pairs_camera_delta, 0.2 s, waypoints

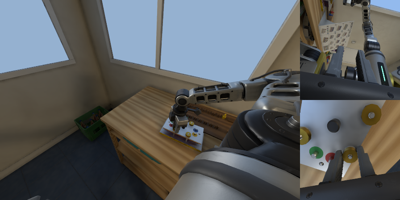R 142 157 556, 0 81 59, 14 58 -80, 27. L -251 233 220, 92 -23 32, 0 -80 -60, 25. Base. Camera 1319, 0 -81 -59

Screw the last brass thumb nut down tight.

R: position x=+0 y=+0 z=-1 grip=+15 | L: position x=+0 y=+0 z=+0 | base forward=+0 left=+0 turn_left=+0.0
